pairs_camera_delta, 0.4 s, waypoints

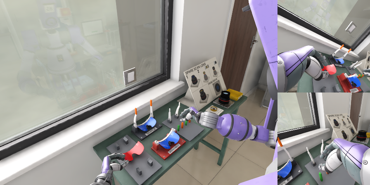R 260 150 1004, -53 48 70, 37 -61 70, 17, tips 15 30 124, 23 63 125, 7 63 125, -10 40 66. L -65 303 759, 73 4 69, 63 36 -69, 16, tips 15 -31 124, 23 -62 125, 6 -62 125, -10 -40 66. Base. Camera 759, -6 -86 -51

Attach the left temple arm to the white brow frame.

R: position x=+19 y=-35 z=+70 rotation rx=+0.6 ry=+11.7 rz=+24.6 grip=-1 thumb thumb_x=+0 thumb_y=+0 thumb_z=+0 index index_x=+0 index_y=-1 index_z=+0 ring ring_x=+0 ring_y=+0 ring_z=+0 | L: position x=+0 y=+0 z=+0 rotation rx=-0.1 ry=+0.0 rz=+0.0 grip=+1 thumb thumb_x=+0 thumb_y=+0 thumb_z=+0 middle middle_x=+0 middle_y=+0 middle_z=+0 ring ring_x=+0 ring_y=+0 ring_z=+0 | base forward=+0 left=+0 turn_left=+0.0
